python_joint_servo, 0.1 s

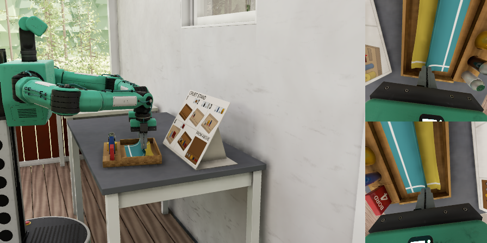R joints 88 63 -95 102 88 -83 -49, 568 -378 74, 0 0 -100, 100 -2 0, 2. L joints 82 -6 -88 70 82 -90 -16, 573 -166 71, -1 0 -100, -100 3 1, 2. Torso joints 575. Base. Camera 417 -2006 546, 19 96 -22, 98 -20 -1
right.servo_j([1.540, 1.096, -1.663, 1.788, 1.531, -1.456, -0.856])
right.gripper.move(0.002)
left.servo_j([1.437, -0.104, -1.534, 1.222, 1.433, -1.577, -0.272])
left.gripper.move(0.002)
torso.move(0.575)
base.move(0.000, 0.000, 0.000)

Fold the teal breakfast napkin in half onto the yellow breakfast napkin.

right.servo_j([1.507, 1.059, -1.668, 1.725, 1.513, -1.422, -0.878])
right.gripper.move(0.000)
left.servo_j([1.412, -0.120, -1.547, 1.152, 1.411, -1.548, -0.326])
left.gripper.move(0.000)
